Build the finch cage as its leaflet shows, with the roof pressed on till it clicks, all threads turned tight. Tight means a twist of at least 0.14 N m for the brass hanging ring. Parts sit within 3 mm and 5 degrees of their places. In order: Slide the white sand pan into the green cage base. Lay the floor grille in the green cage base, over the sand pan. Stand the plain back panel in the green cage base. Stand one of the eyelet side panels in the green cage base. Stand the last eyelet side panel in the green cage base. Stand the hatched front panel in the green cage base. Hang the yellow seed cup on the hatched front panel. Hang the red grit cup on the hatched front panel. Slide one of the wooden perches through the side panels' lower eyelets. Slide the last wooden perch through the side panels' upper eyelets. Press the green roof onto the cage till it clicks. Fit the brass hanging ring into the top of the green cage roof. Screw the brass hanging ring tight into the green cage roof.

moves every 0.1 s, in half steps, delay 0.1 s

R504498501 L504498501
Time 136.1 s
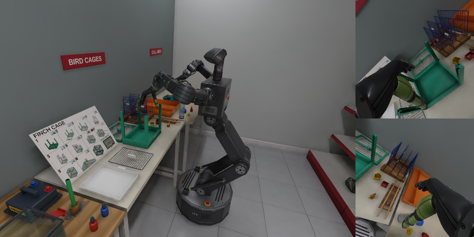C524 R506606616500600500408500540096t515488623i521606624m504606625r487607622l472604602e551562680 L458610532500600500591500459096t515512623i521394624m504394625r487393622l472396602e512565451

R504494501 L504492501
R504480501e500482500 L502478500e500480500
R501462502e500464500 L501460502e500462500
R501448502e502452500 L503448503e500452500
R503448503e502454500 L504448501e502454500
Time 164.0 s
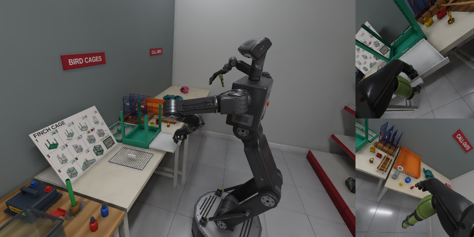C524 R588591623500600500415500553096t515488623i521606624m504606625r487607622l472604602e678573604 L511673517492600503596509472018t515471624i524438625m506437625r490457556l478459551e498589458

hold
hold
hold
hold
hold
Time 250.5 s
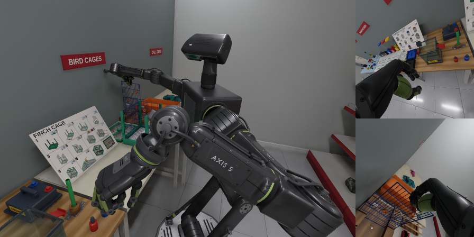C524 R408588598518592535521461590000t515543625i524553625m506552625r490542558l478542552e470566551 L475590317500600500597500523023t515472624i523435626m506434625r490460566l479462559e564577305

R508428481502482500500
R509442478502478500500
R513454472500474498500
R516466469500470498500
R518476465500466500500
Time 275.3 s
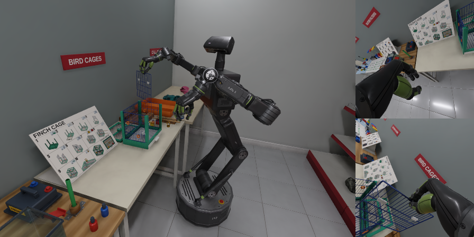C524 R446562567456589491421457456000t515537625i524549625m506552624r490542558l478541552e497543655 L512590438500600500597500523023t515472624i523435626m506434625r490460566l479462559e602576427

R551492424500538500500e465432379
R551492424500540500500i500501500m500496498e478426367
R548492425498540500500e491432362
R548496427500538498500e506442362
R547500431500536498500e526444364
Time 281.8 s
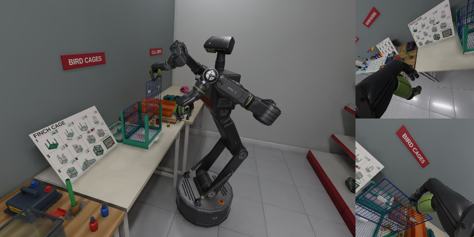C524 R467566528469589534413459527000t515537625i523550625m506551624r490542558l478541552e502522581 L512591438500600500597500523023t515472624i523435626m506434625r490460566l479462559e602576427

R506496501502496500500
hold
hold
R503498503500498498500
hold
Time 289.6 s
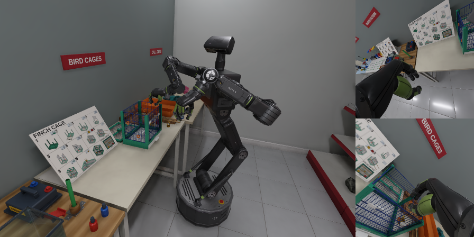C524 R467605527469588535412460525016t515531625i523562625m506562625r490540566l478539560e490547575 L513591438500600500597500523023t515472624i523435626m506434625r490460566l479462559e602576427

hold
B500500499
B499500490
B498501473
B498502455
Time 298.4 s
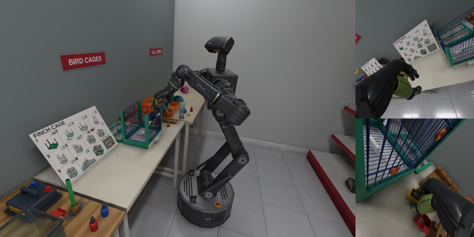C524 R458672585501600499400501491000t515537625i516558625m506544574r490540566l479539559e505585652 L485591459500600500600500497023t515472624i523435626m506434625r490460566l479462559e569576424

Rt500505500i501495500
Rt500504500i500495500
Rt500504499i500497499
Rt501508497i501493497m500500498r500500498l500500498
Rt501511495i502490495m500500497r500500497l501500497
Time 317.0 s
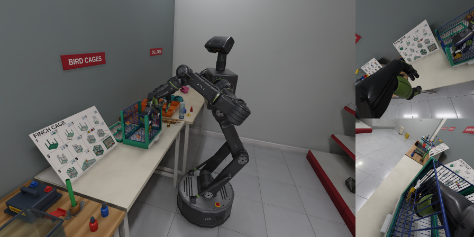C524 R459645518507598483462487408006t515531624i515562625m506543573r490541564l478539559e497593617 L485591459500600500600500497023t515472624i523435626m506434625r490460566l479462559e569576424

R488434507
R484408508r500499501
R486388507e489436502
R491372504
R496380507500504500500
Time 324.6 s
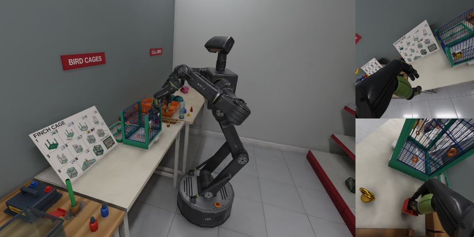C524 R460669594502600502450503414000t516539624i517552625m506545563r490543556l478542551e510577662 L485591459500600500600500497023t515472624i523435626m506434625r490460566l479462559e569576424

R508496500498462500500
R509498498500462500500
R509498498500462500500
R509498498498462500500
R508500500498466500500
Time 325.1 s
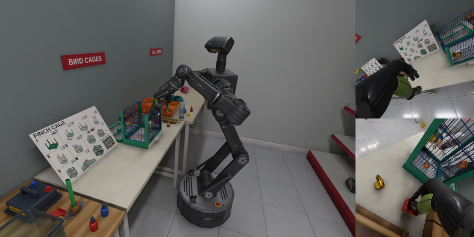C524 R462668593502600501482502402000t516539624i517552625m506545563r490543556l478542551e512587662 L485591459500600500600500497023t515472624i523435626m506434625r490460566l479462559e569576424

R506502499500470500500
R504512499500480500500
R504520501500490500500
R503516503
Re499496498
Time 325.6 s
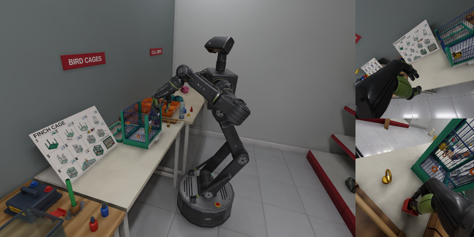C524 R463672592502600501498501400000t516539624i517552625m506545563r490543556l478542551e511591660 L485591459500600500600500497023t515472624i523435626m506434625r490460566l479462559e569576424

hold
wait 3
Rt501508498i500493498
Rt501503499i500497499
Rt500499500i500501500
Rt500497500i500503500
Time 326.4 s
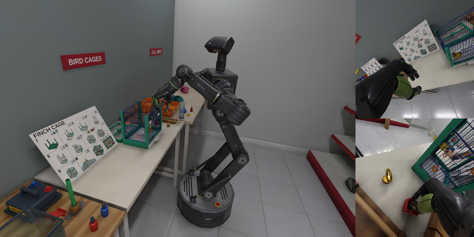C524 R463672592501600501498502400000t515538624i517552626m506545563r490543556l478542551e511590660 L485591459500600500600500497023t515472624i523435626m506434625r490460566l479462559e569576424

Rt500495500i500505500
Rt500492500i499510499m500499504r500499502l500498502
R502498500500500502500t500494500i499508500m500500505r500498506l500498505
Rt500498500m500499507r500498504l500499504
Rm500500504r500497504l500500502
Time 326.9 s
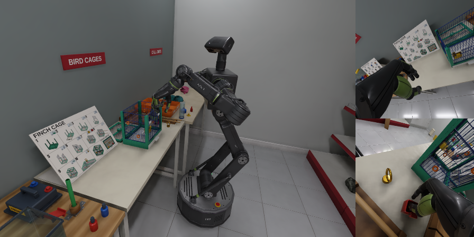C524 R463672592501600501498501400008t515530624i516562625m506545567r490541560l478540554e511590660 L485591459500600500600500497023t515472624i523435626m506434625r490460566l479462559e569576424

Ri499500500r500498504l500500502
Rm500500502
Rm500500502
Rm500500502r500501501l501500502
Rm500500502r500501501
Rr500501501 Lt500503501i500495501m500503498
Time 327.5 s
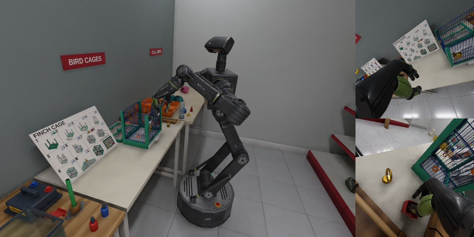C524 R463672592501600501498501400007t515531624i515563625m507544572r490540565l479540558e511590660 L485591459500600500600500497023t515472624i523435626m506434625r490460566l479462559e569576424

Rm500500502r500500501l500500501 Lt499514502i498482502m499514488
Rr500500501 Lt500528501i497469500m499521471
Lt500534498i493467497m500517459
Lt501526497i494478496m501507465
Li495490497m501502482
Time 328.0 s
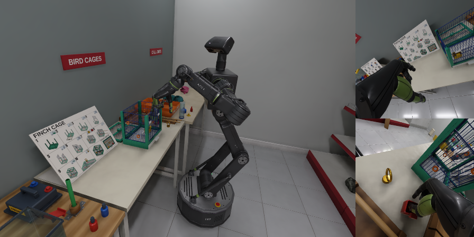C524 R463672592501600501498501400007t515531624i515563625m507544574r490540566l479540559e511590660 L485591459500600500600500497065t515507624i517397625m506457582r490460566l479462559e569576424

Lm501501494
Lm500500497
hold
Lm500499498
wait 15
R501494502 L503498507i500502501
R501472502 L499500531t500489501i500517502
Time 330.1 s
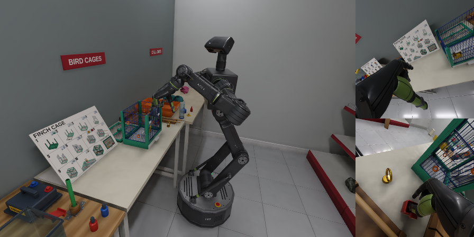C524 R463672592501600501498501400007t515531624i515563625m507544574r490540566l479540559e511590660 L485591459500600500600500497071t516512623i515395624m506456574r490460566l479462559e569576424

R501448504500502500500 L494504560502498500500
R505434514500508500500 L490508594t499486500i500513500
R512428529500516500500e525452541 L487512618502498500500t499488500i500509499
R520420554500532500500e546436560 L486514630504496501500t500487500i500511500
R529416577500548500500 L485514632t500486500i500512500
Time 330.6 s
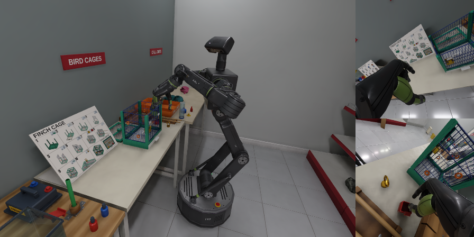C524 R464657597501600502489502401007t515531624i515563625m507544574r490540566l479540559e517578669 L482593480500600502600500498043t515494624i515416625m506456574r490460566l479462559e555562426

R537414587500556500500 L487514633504496501500t500488500i500512500e401412545
R537412587500556500500 L487512633506496501500t500490500i500512500e395412562
R537412587498556500500 L486512630t500491500i500512500e392422577
R535412586500556500500 L484514630504498501500t500491500i500505500e390434593
R535414586500556500500 L484516630506496501500i500502500e397448607
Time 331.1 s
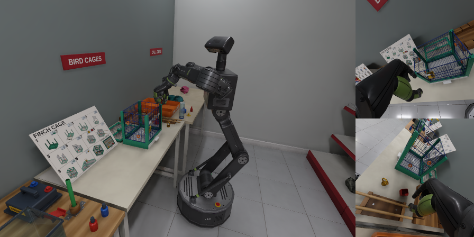C524 R474634620501600500442501419007t515531624i515563625m507544574r490540566l479540559e545566688 L478597516500600505600500501016t515477624i515434626m506456574r490460566l479462559e527541445

R536412584500556500500 L484514630506496501500t501494499i501509498m500500499r500500499l500499500e405460615
R536412584500556498500 L486514630506496501500t500497500i500502500m499500500r500500501e414472624
R536410584500556498500 L486514628t501493498i501507498m500500499r500500499e427482627
R535412586500556498500 L484516628503498503500t501483495i502515495m500500497r500500497l500500498e438494625
R535412586502556499500 L485516624506498501500t500497499i500502499m500500501r499500500l500500501e450504624
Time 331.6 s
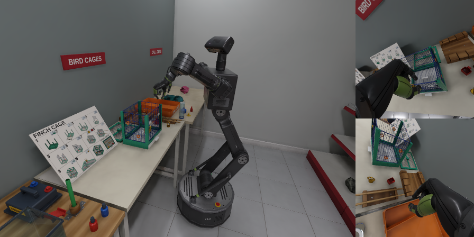C524 R483611643500600499409500458007t515531624i515563625m507544574r490540566l479540559e571572693 L474602551500600508600500504003t516467623i516442624m506456573r490460565l479461559e505534478

R533414580502554499500 L488518604506498501500t500493498i501506498m500500499r500500499l500500499e463512606
R530422573502550499500 L491522584504498501500t499508503i498489503m500500502r500500502l500500501e473516588
R524438555500538498500 L493530566e478522575
R518456535500524498500 L495538556504498501500e482526568
R508476516502512499500 L495552548
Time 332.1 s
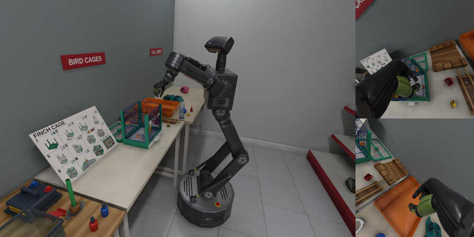C524 R490593662500600499400500500007t515531624i515563625m507544574r490540566l479540559e578575693 L470609577500599511600499506005t515467624i515439625m506456574r490460566l478461559e498538501

R503490505502504500500 L496566542503498503500
L496590542503498503500
L496608544504498501500e474600549
L498620545504498501500e474642541
Re500498500 L498620545506498501500e484664531
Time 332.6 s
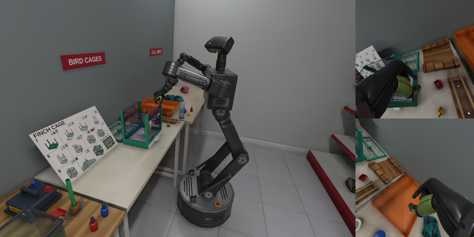C524 R491591664500600500400500503007t515531624i515563625m507544574r490540566l479540559e578575693 L468632590499599514600500509007t515469624i515438625m506456574r490460566l478461559e492561514

L498616543506498501500e503668531
L499606539504496501500e520652529
L499582529503496503500e525616524
L500556518e523576518
L500526508e514538509
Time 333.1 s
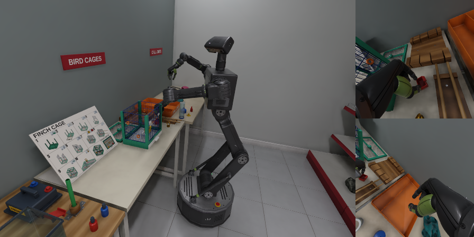C524 R491591664500600500400500503007t515531624i515563625m507544574r490540566l479540559e578575693 L467660600498599517599500512007t515469624i515438625m506456574r490460566l478461559e496595521

hold
hold
hold
hold
hold
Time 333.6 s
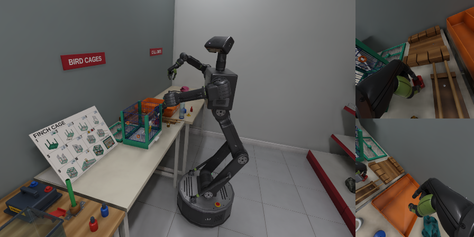C524 R491591664500600500400500503007t515531624i515563625m507544574r490540566l479540559e578575693 L467662601498599517599500512007t515469624i515438625m506456574r490460566l478461559e496596521

hold
R503496495
L501498496
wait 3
R503498497 L506520493502498500500e507524496
L509540488504494501500e516550492
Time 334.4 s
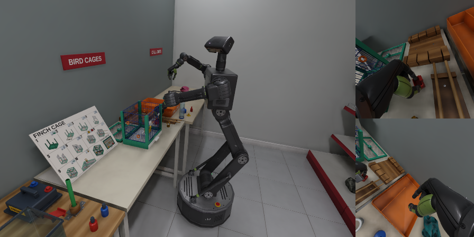C524 R491591663500600500400500503007t515531624i515563625m507544574r490540566l479540559e578575693 L467662601498599517599500512007t515469624i515438625m506456574r490460566l478461559e497598520

L509548488e522560493
L504540493502498500500e523550497
L503524497e515528499
Le505510503
hold
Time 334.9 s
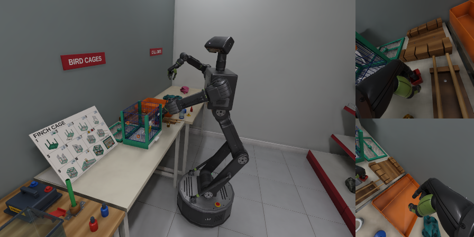C524 R491591663500600500400500503007t515531624i515563625m507544574r490540566l479540559e578575693 L468672599497598519599500514007t515469624i515438625m506456574r490460566l478461559e501608519

hold
Lt500494500i500504500
hold
Lt500494500i501504500
Lt500495500i501505500
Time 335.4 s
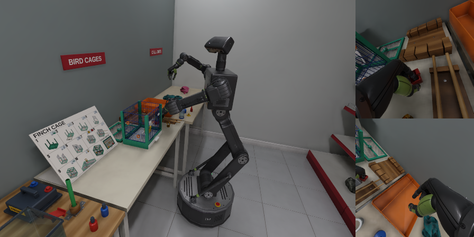C524 R491591663500600500400500503007t515531624i515563625m507544574r490540566l479540559e578575693 L468672599497598519599500514000t515463625i516441625m506456574r490460566l478461559e501608519

Lt500495500
Lt500495500i500504500
Lt500497500i500505500
Lt500496498i500504498
Lt501491496i502508496m500500497r500500498l501500498
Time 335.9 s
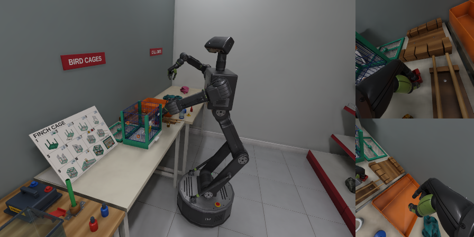C524 R491591663500600500400500503007t515531624i515563625m507544574r490540566l479540559e578575693 L468672599497598519599500514000t515460625i516445626m506456574r490460566l478461559e501608519

Lt501489496i502509496r500500497
Lm500500497l501499497
L502494499t501491497m500500497r500500497
L502472499m500500497r500500497l500500498e503506497
L502448499i501510496m500500497l500500498e506512491
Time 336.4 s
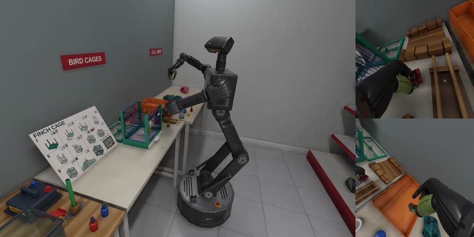C524 R491591663500600500400500503007t515531624i515563625m507544574r490540566l479540559e578575693 L468670599497598519599500514000t515458624i517445625m506456569r490460562l479460556e501609518

L501432496500502500500m500500497r500500497l500500498e502506490
L499428494500508500500
L499432487500520500500m500500497r500499497l500499498
L498436483500530500500
L497440479500536500500m500500497r500499498l500499498
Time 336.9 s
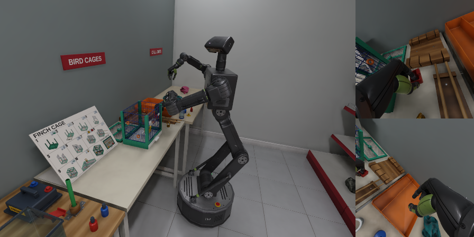C524 R491591663500600500400500503007t515531624i515563625m507544574r490540566l479540559e578575693 L468653597500598519600500501000t515459624i516445625m506456565r490459558l478459553e498605511

L497442479500538500500
L497442479500538500500
L496442481498536500500m500499499r500499499e485458458
L497442479498538500500e487456460
L497442479500538498500e491460461
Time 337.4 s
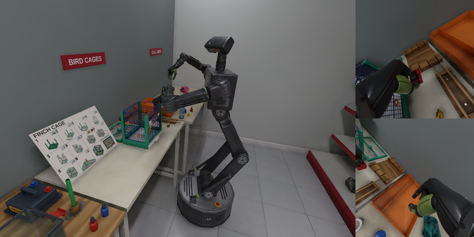C524 R491591663500600500400500503007t515531624i515563625m507544574r490540566l479540559e578575693 L467637592505598517594501466000t515459624i516445625m506455563r490458556l478459551e494595498

L499442479500538498500r499498499e494464466
L496440481500536500500e495464468
L497442479500536500500e496464472
L497444479500536498500
L497448477500536498500
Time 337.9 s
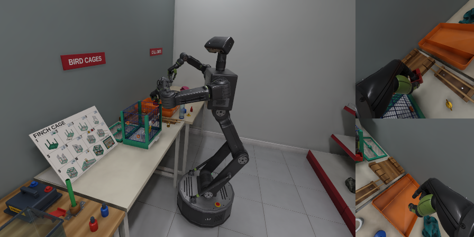C524 R491591663500600500400500503007t515531624i515563625m507544574r490540566l479540559e578575693 L466622587512598514577500436000t515459624i516445625m506455563r490457556l478459551e493585489

L496452472500534500500
L496456466500534500500
L493454459500536500500
L494456457500538500500
L494456457500538500500
